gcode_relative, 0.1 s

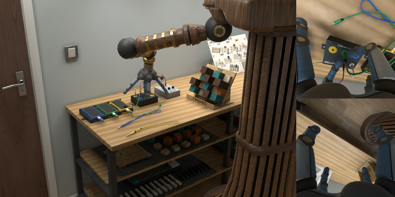R 411 -496 283, 0 0 -100, 0 100 0, 195, tips 0 -110 179, 109 0 179, 0 109 179, -109 0 179. L 635 389 64, 3 8 -100, -97 23 -1, 24, tips 0 21 162, 137 0 165, 0 -22 162, -139 0 164. Base. Camera -1331 1165 938, 85 -34 -39, -38 -93 -1

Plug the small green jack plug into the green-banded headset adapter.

T2 G91 G1 X0.0 Y-0.1 Z3.0 A0.0 B0.0 C0.0 S23.7
T2 M100 (index) 1.3 0.0 -1.4
